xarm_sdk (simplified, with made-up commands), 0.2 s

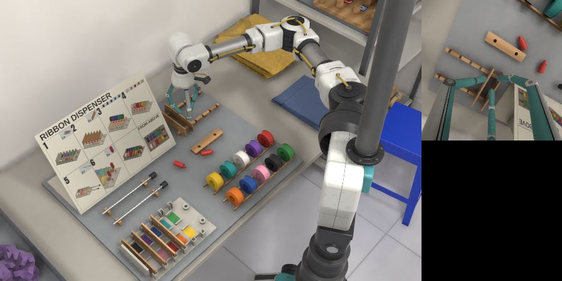R 570 -375 102, -1 0 -100, 48 88 0, 30, tips 0 -21 199, 19 11 200, -19 11 199. Base. Camera 121 876 1449, 18 -64 -75, -96 -27 0
arm.set_servo_cartesian([570.3, -374.6, 101.8, -179.7, -0.4, 151.1])
arm.set_gripper_position(147)
arm.move_thumb(0.0, -21.1, 199.3)
arm.move_index(18.6, 10.9, 199.6)
arm.move_middle(-19.2, 10.9, 199.1)
base.move(0.0, 0.0, 0.0)

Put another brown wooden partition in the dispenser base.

arm.set_servo_cartesian([607.3, -402.5, 86.9, -179.6, 0.2, 151.1])
arm.set_gripper_position(149)
arm.move_thumb(0.0, -20.6, 199.1)
arm.move_index(18.5, 10.7, 199.2)
arm.move_middle(-19.7, 11.1, 199.1)
base.move(0.1, 0.0, 0.0)
